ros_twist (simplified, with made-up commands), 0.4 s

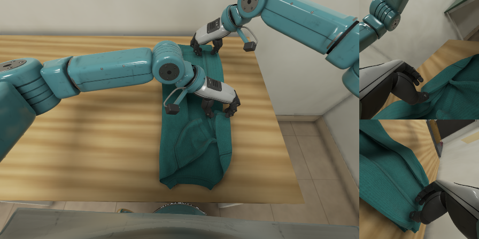R 670 -67 890, 38 -9 -92, 7 100 -7, 29, tips 15 25 124, 21 69 125, 4 69 125. L 432 -101 863, 1 -20 -98, -4 98 -20, 30, tips 15 -24 124, 21 -69 126, 4 -69 125. Base. Camera 167 3 1268, 51 2 -86, 5 -100 0

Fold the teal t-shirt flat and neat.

right_twist: {linear: {x: 0.000, y: 0.001, z: -0.012}, angular: {x: 0.00, y: 0.00, z: 0.00}}
right_gripper: {position: 0.029}
right_thumb: {thumb_x: 0.000, thumb_y: 0.000, thumb_z: 0.000}
right_index: {index_x: 0.000, index_y: 0.000, index_z: 0.000}
right_middle: {middle_x: 0.000, middle_y: 0.000, middle_z: 0.000}
left_twist: {linear: {x: 0.000, y: -0.011, z: -0.052}, angular: {x: 0.00, y: 0.00, z: 0.00}}
left_gripper: {position: 0.030}
left_thumb: {thumb_x: 0.000, thumb_y: 0.000, thumb_z: 0.000}
left_index: {index_x: 0.000, index_y: 0.000, index_z: 0.000}
left_middle: {middle_x: 0.000, middle_y: 0.000, middle_z: 0.000}
cmd_vel: {linear: {x: 0.000, y: 0.000}, angular: {z: 0.000}}
